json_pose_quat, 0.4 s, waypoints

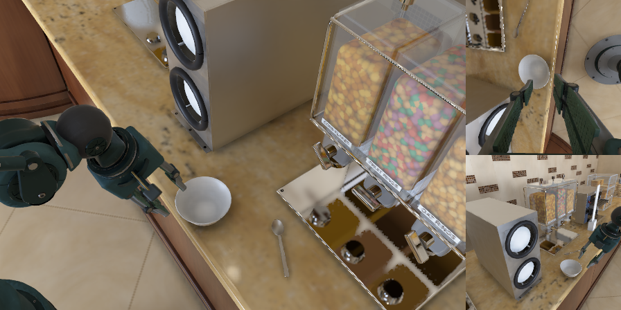R 459 31 167, 37 3 -93, -93 -7 -37, 52. Camera 285 -474 954, 35 51 -79, 82 -57 0
{"arm": {"position": [0.459, 0.031, 0.167], "rotation": [0.138, -0.720, 0.668, -0.127], "gripper": 0.052}}

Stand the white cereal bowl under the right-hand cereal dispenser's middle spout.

{"arm": {"position": [0.459, 0.032, 0.115]}}
